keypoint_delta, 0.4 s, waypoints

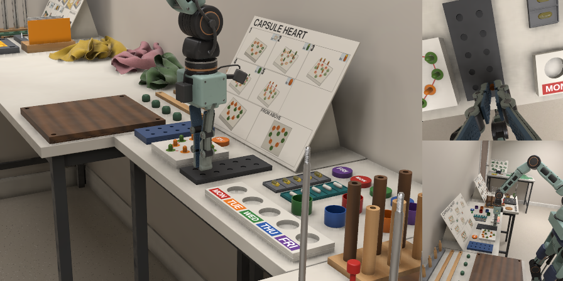R -18 490 1346, 1 100 0, 54 -1 -84, 9. Base. Camera 535, 0 32 95, 100 0 0

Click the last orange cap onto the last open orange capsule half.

R504479531501500489495500508 B500500500
